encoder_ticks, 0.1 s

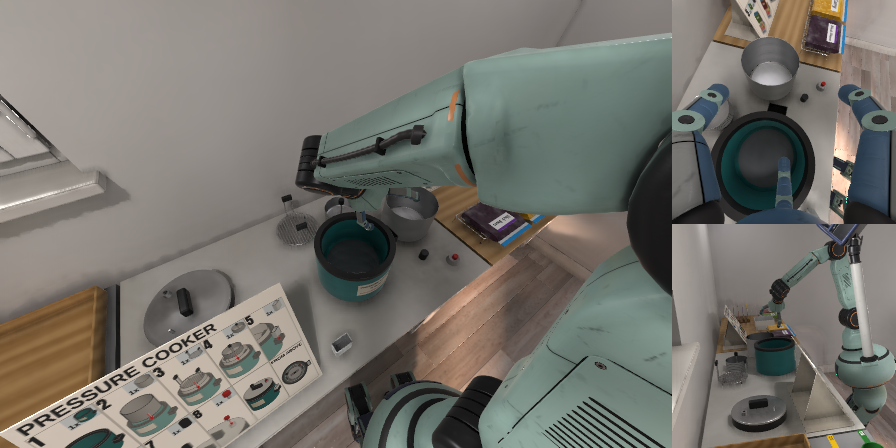R joints -25 0 117 -56 66 -130, 415 -7 1131, 32 -64 -70, -95 -18 -27, 132, tips 0 -74 147, 64 37 147, -64 37 147. Torso joints 266. Base. Camera 48 194 1511, 63 -14 -76, -21 -98 0
1765,2052,3384,1416,2804,564,132,0,-74,147,64,37,147,-64,37,147,266,0,0,2048

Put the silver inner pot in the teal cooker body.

1880,2090,3318,1514,2733,554,133,0,-74,147,64,37,147,-64,37,147,266,0,0,2048
